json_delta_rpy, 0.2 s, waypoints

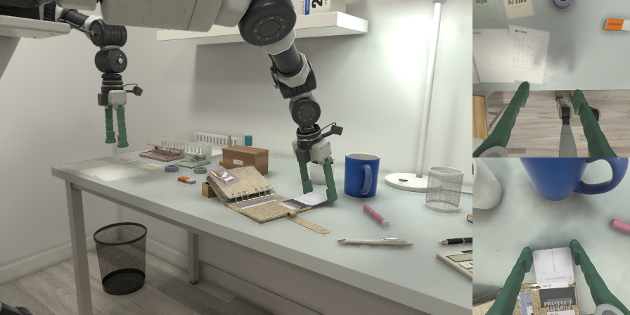R 781 -342 24, 31 -4 -95, -16 -99 -1, 72. L 480 234 137, 0 0 -100, -9 -100 0, 83. Camera -91 -869 346, 70 68 -22, 70 -71 0

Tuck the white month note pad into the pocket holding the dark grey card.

{"right": {"position": {"x": -0.7, "y": 0.0, "z": 0.8}, "grip": 0.55}, "left": {"position": {"x": -0.2, "y": -0.1, "z": 0.2}}}
